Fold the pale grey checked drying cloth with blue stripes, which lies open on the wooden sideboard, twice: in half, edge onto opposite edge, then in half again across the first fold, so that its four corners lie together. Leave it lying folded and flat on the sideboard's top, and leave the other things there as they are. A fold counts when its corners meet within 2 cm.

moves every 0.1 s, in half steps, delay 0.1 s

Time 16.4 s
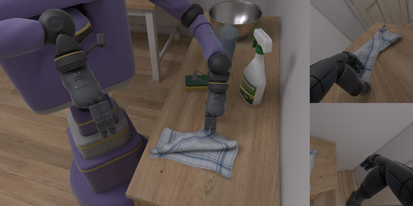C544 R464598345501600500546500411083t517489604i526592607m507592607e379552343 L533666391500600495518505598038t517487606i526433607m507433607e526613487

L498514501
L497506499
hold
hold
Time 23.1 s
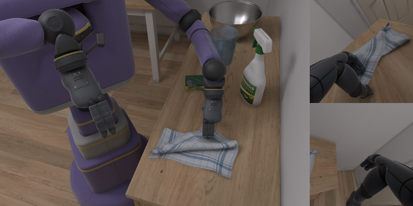C544 R463598345501600500546500411083t517489604i526592607m507592607e379552343 L530668387500600496510504599039t517495606i526440606m507440606e523616483

L495504496i500505500m500505500
L497504495t500497500i500505500m500505500
L498504497t500497500i500505500m500505500
L496504498i500505500m500505500
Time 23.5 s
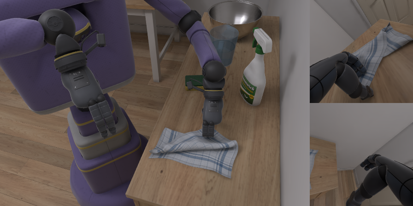C544 R463598345501600500546500411083t517489604i526592607m507592607e379552343 L530668385500600495510505599035t517497605i526446606m507446606e523616482

L498504497i500505500m500505500
L497504495i500504500m500504500
L497504495i500504500m500504500
Li500504500m500504500
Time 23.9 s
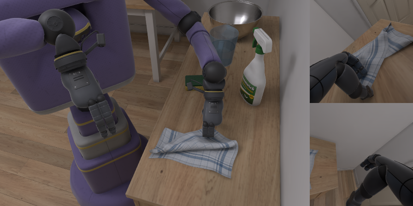C544 R463598345501600500546500411083t517489604i526592607m507592607e379552343 L530668384500600495510505599029t517497605i526452606m507452606e523617481

L497504499i500504500m500504500
Li500504500m500504500
Li500504500m500504500
Lt500485499i500504498m500501499
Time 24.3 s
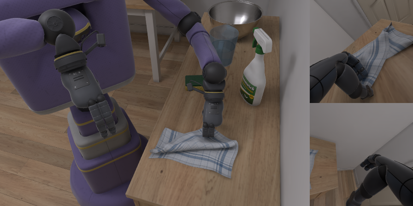C544 R463598345501600500546500411083t517489604i526592607m507592607e379552343 L530668383500600495510505599023t517496605i526457606m507457606e523617480

Lt501473497i500510494m500505497
L494488499t502463492i500516489m500508495
L492468496t503467492i500516491m500508497
L495442482t502478493
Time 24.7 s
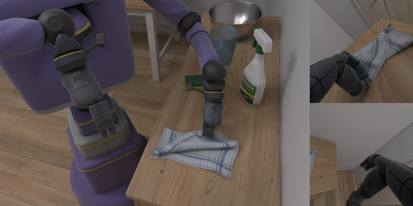C544 R464598345501600500546500411083t517489604i526592607m507592607e379552343 L529667383500600496511504599000t517477604i526464603m507464603e523617480

L498426465502498499500t503477492m500505498
L506434448t503476492
L513452441503498501500t503475491
L510472457
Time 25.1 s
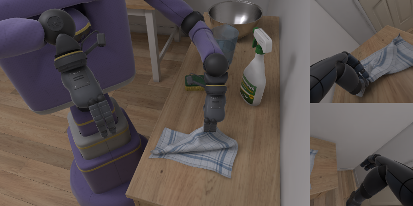C544 R463598345501600500546500411083t517489604i526592607m507592607e379552343 L530655376500600496510504599000t517477605i526464604m507464604e525614473

L502486482t503475491
hold
hold
Li500513491
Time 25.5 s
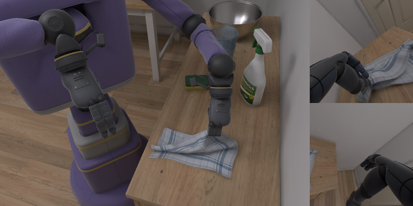C544 R464598345501600500546500411083t517489604i526592607m507592607e379552343 L531651370499600497509503600000t517476605i526464604m507464604e526614467

L498498501
hold
L499500503
hold
hold
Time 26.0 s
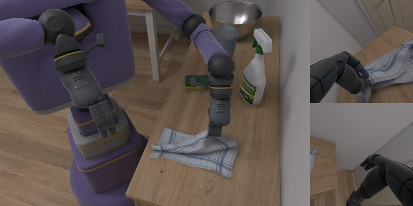C544 R464598345501600500546500411083t517489604i526592607m507592607e379552343 L531652370500600497509503600000t517476605i526464604m507464604e526614467

L509500477502498499500
L521506452
L528516441502498499500
L527528443502498499500
